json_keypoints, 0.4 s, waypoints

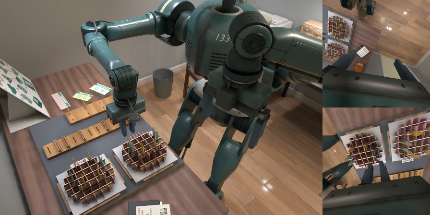R 437 -39 167, -1 -3 -100, 99 -15 0, 19. L 395 284 382, 0 0 -100, 0 100 0, 110. Base. Camera 778 477 771, -53 -56 -64, -73 69 0
{"right": {"points": [437.4, -34.9, 287.4, 417.7, -35.7, 167.4, 455.8, -41.7, 167.4]}, "left": {"points": [395.1, 283.7, 502.5, 395.0, 348.6, 382.4, 395.2, 218.6, 382.5]}, "base": [0.0, 0.0, 0.000]}

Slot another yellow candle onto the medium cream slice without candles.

{"right": {"points": [434.1, -86.6, 314.5, 414.1, -87.6, 194.6, 452.3, -93.5, 194.6]}, "left": {"points": [395.0, 283.7, 502.5, 395.0, 348.6, 382.5, 395.1, 218.6, 382.5]}, "base": [-0.1, 0.0, 0.000]}
